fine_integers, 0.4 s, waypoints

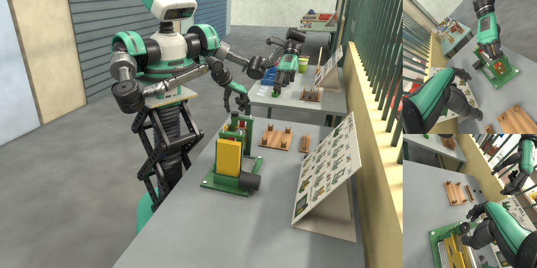R 421 56 245, -1 0 -100, 28 96 0, 42, tips 15 18 124, 24 76 126, 6 75 125, -10 41 66, -21 39 59. L 504 234 318, -1 0 -100, -41 91 1, 85, tips 15 4 124, 23 -93 125, 6 -98 125, -10 -40 66, -21 -39 60. Base. Camera 1243 -782 706, -70 56 -44, 63 78 -1
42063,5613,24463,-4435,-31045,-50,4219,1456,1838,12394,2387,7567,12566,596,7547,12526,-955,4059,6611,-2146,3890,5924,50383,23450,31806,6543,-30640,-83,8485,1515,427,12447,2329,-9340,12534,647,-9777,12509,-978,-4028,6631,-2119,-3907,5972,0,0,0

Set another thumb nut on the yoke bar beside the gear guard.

41911,780,28658,-4847,-30994,-68,4260,1467,1815,12395,2390,7560,12569,592,7554,12522,-956,4063,6626,-2129,3890,5927,52642,29674,25625,11245,-29259,-145,4995,1517,-1677,12425,2326,-8047,12533,646,-7853,12510,-984,-4030,6627,-2147,-3868,5942,4,-7,-2
